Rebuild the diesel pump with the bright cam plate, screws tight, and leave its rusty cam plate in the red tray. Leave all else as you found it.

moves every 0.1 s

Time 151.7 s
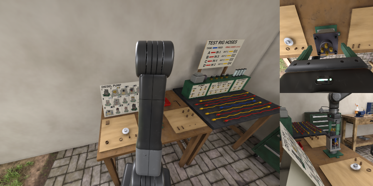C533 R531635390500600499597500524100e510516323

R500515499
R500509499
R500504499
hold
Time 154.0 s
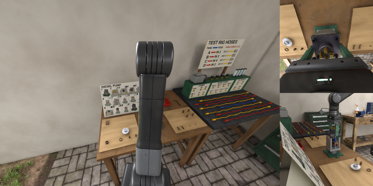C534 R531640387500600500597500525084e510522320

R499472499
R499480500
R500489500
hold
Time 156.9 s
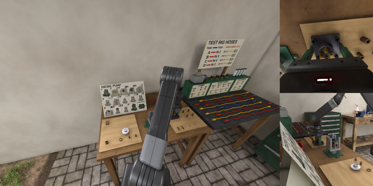C534 R579675411500600500597500525084e539552357

hold
hold
hold
hold
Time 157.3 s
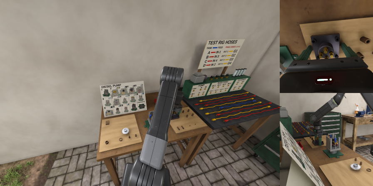C534 R579676411500600500597500525102e539552357

hold
hold
hold
hold
R498499499
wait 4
R499498499
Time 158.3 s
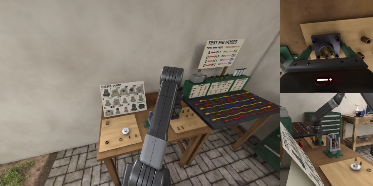C534 R578676411500600500597500525102e539552357

R499493499
R499486499500500500491
R499474499
R500462500500500500460
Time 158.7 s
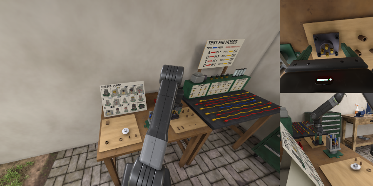C534 R578669411500600500597500525102e537549354

R500453500500500500460
R498449498500500500460
R493450495500500500467
R486455492500500500460
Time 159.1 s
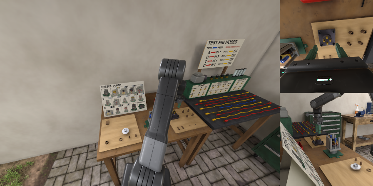C534 R577648410500600500597500525062e533539345

R474467486
R463479480
R457489477
R454496475
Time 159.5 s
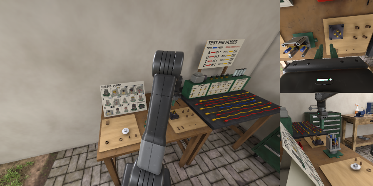C534 R563638403500600500597500525022e524530334

R455500475
R458500477
R465499481
R473499485
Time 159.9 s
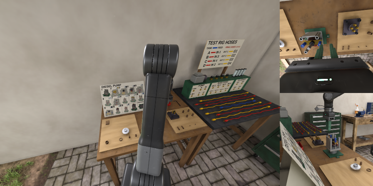C533 R546632396500600500597500524022e516518327

R482500489
R490500493
R495499497
hold
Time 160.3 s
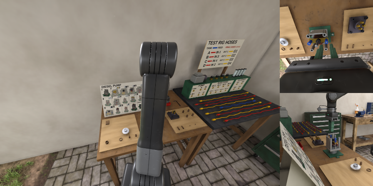C533 R540632393500600500597500524022e514517324

hold
hold
hold
R500503499
R500508499
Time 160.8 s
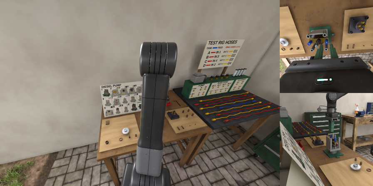C533 R540633393500600500597500524022e514517324

R500515499
R500519499
R500519500
R500517499
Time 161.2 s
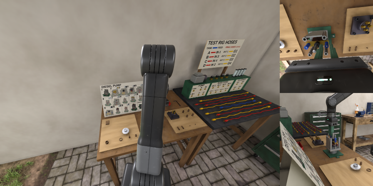C534 R539647390500600500597500525022e514525326

R500512499
R500507499
hold
hold
R500499499500500500478
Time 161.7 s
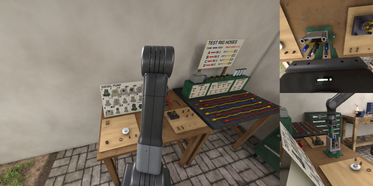C534 R539650390500600500597500525022e514526329

hold
hold
hold
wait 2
R499494499
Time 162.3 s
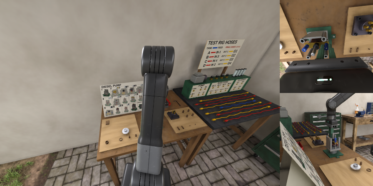C534 R539650390500600500597500525013e514526329

R499488499
R500481499
R500477499
R500480499
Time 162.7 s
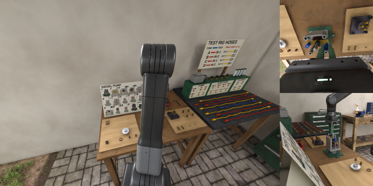C534 R539644390500600500597500525013e514524324

R500487499
hold
hold
hold
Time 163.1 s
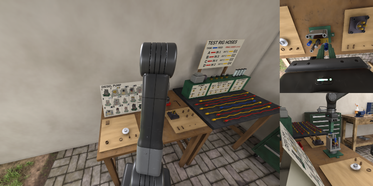C534 R539639390500600500597500525013e513523322

R499499499
R500499499
R505499499
R512499498
R522499498
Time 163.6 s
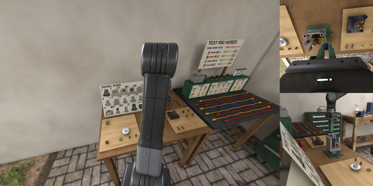C533 R544633392500600500597500524013e515518325

R531499498
R540498497
R546499497
R546505497
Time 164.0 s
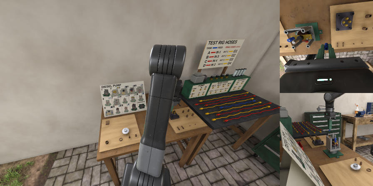C534 R559639389499600500597501525013e522525325

R542512497500500499500
R532524497
R522534498
R511541499
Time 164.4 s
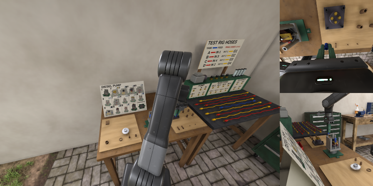C534 R574651388500600499597501525013e530531333

R503543499
R499538499
R498531499
R499522499
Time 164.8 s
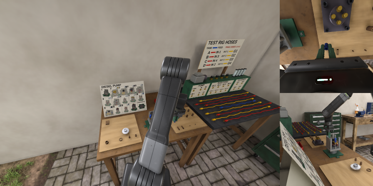C534 R575668388500600499597500525013e535538342

R499516499
R499511499
R499507499500500500514
R499503499501500500511
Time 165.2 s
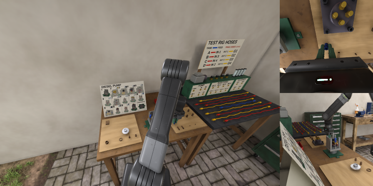C534 R575672388500600500597500525013e537541345

hold
hold
hold
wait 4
R500498499
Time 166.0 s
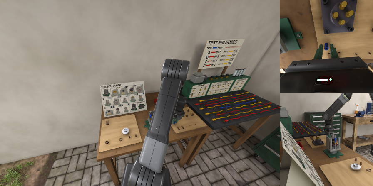C534 R575672388500600500597500525024e537541345

R500494499
R499487499
R499476499
R499465500
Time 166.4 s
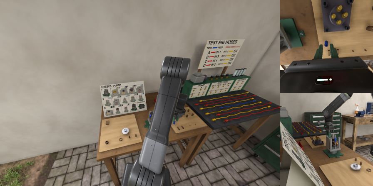C534 R575664388500600501597500525024e535538342

R499456499
R498451499499500500503
R494452499
R486457499500500500500
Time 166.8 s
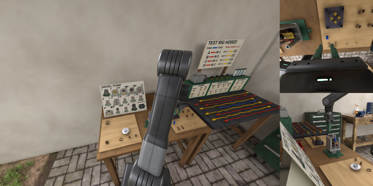C534 R573644388500600500597500525027e529529331

R473467498500500500495
R461479497
R454490497
R450497497
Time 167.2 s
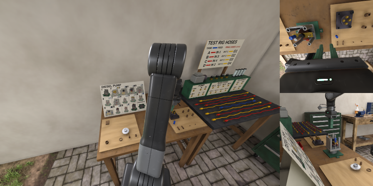C534 R558636387500600500597500525022e520524322

R448500497
R449500497
R452500496
R456499497
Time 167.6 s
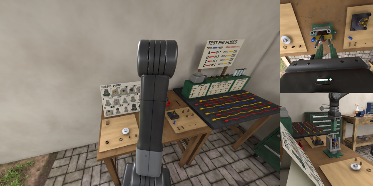C533 R534630389501600500597499524022e512515320

R463499498
R471500498
R481500498
R489500498
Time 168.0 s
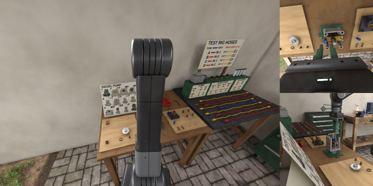C533 R523630388500600500597500524022e508514317

hold
R499499499
R500499500
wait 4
R501500499
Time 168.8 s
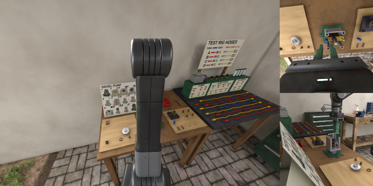C533 R523630388500600500597500524022e507514317

hold
hold
hold
R500504499
R500509499
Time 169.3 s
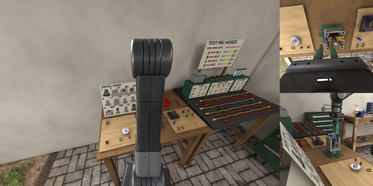C533 R523631388500600500597500524022e507515318

R500516500
R500522500
R500522500
R500519499
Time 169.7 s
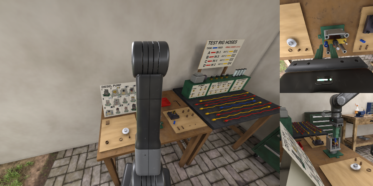C533 R523640389500600500597500524022e507517324

R500513499
R500508499
hold
hold
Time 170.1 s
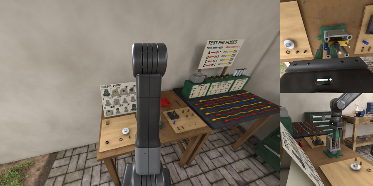C533 R523644388500600500597500524022e507518327

R500499499500500500478
hold
hold
hold
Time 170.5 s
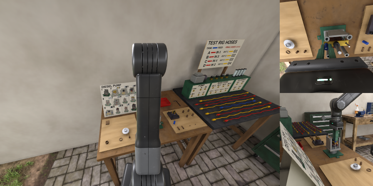C533 R523644388500600500597500524013e507518327

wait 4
R500495499
R500489499
R500481500
R500476499
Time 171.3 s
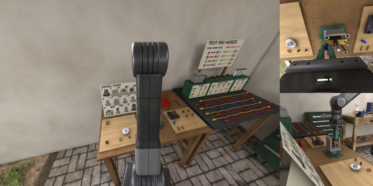C533 R523639388500600500597500524013e507517324

R500480499
R500488499
R500494500
hold
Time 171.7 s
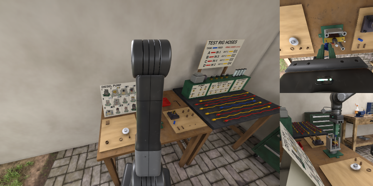C533 R523633389500600500597500524013e507515319

hold
hold
hold
R494500496
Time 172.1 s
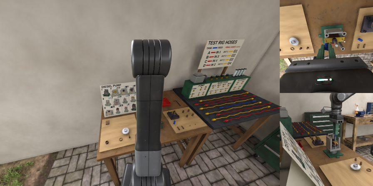C533 R523633389500600500597500524013e507515319

R487499493
R477498488
R468499483
R460501479
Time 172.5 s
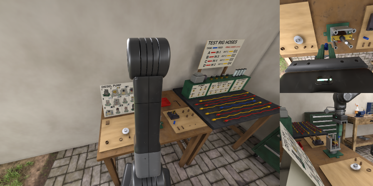C533 R513633384500600500597500524013e504514314

R457505478
R462517480
R472530485
R484541492
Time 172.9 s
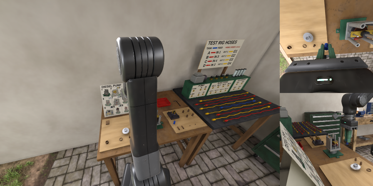C533 R498639376501600500597499524013e499514314

R493546497
R498544499
R500537499
R501527499
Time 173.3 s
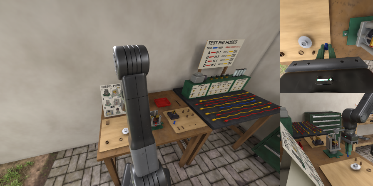C533 R495660375500600499597500524013e493520330

R501519499
R501513499
R500508499501500500514
R500503499501500500511
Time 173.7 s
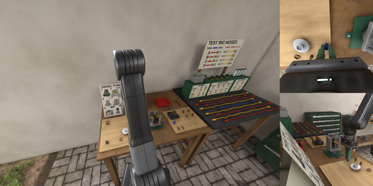C533 R495667375500600500597500524013e491524336

hold
hold
hold
hold
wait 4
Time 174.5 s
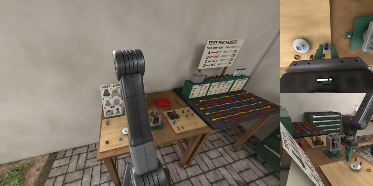C533 R495667375500600500597500524024e491524336

R501495499
R501487499
R500476500
R500466500
